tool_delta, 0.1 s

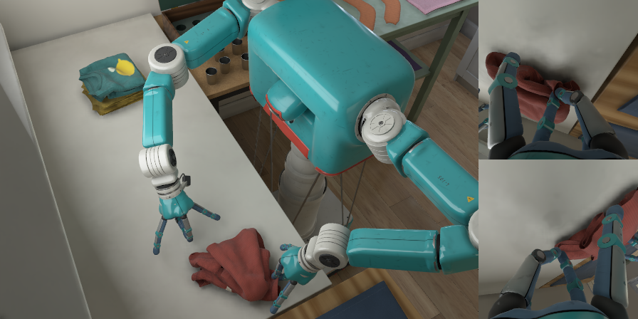R -121 967 512, 27 87 -42, 48 -50 -72, 0, tips 0 -3 123, 87 0 116, 0 6 126, -85 0 117. L 101 977 411, -43 90 8, 88 44 -19, 0, tips 0 2 123, 75 0 122, 0 -5 127, -82 0 120. Base. Camera 1799, 1 79 61, 100 -1 0

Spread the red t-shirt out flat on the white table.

R500499497500500500500t500507495i500500499m500485490r502500500 L500500498500500500500t500476481i500500500m500545464r497500498 B500500500
